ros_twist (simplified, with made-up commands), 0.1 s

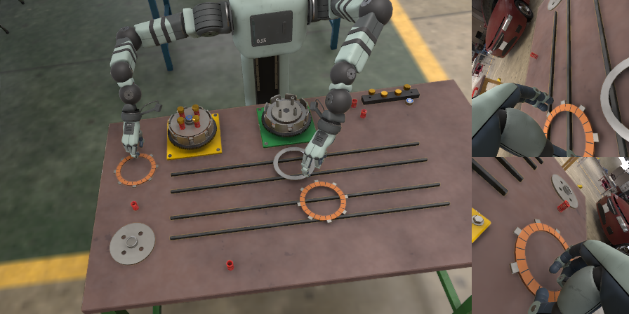R 420 -504 24, -1 0 -100, 97 -25 -1, 14, tips 14 21 90, 14 58 91, 5 36 63, -8 34 55. L 627 51 102, 8 9 -99, -65 76 2, 74, tips 13 4 104, 20 -83 105, 5 -83 105, -8 -34 55. Base. Camera 1333 -166 1052, -63 -1 -78, 9 99 -9

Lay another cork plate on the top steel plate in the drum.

right_twist: {linear: {x: 0.000, y: 0.000, z: 0.000}, angular: {x: 0.00, y: 0.00, z: 0.00}}
right_gripper: {position: 0.014}
right_thumb: {thumb_x: 0.000, thumb_y: 0.000, thumb_z: 0.000}
right_index: {index_x: 0.000, index_y: 0.000, index_z: 0.000}
right_middle: {middle_x: 0.000, middle_y: 0.000, middle_z: 0.000}
right_ring: {ring_x: 0.000, ring_y: 0.000, ring_z: 0.000}
left_twist: {linear: {x: 0.183, y: 0.030, z: -0.106}, angular: {x: 0.00, y: 0.00, z: 0.44}}
left_gripper: {position: 0.074}
left_thumb: {thumb_x: 0.000, thumb_y: 0.000, thumb_z: 0.000}
left_index: {index_x: 0.000, index_y: 0.000, index_z: 0.000}
left_middle: {middle_x: 0.000, middle_y: 0.000, middle_z: 0.000}
left_ring: {ring_x: 0.000, ring_y: 0.000, ring_z: 0.000}
cmd_vel: {linear: {x: 0.000, y: 0.000}, angular: {z: 0.00}}
